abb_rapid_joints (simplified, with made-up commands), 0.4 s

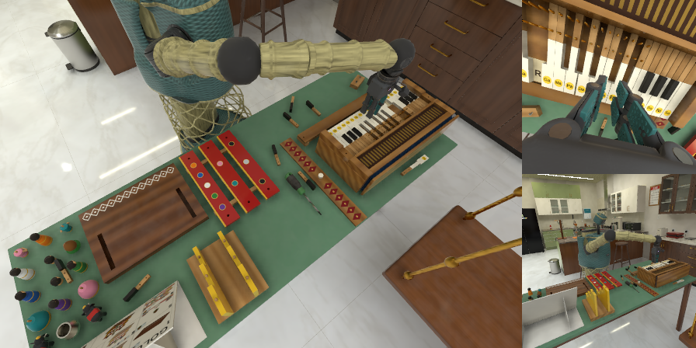R joints 118 16 61 76 122 80 71, 857 6 171, 0 0 -100, -37 -93 0, 19. Torso joints 455. Base. Camera 873 -785 890, -27 41 -87, 85 53 -1
MoveAbsJ [118.5,16.2,61.4,75.7,121.9,79.5,71.4], v10, fine, tool0;
g_MoveTo 19.1;
Set_torso [455.5];
Set_base [0.0,0.0,0.0];

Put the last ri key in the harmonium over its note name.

MoveAbsJ [118.3,15.9,61.4,75.3,122.0,79.7,71.3], v80, fine, tool0;
Set_base [4.9,0.1,2.1];
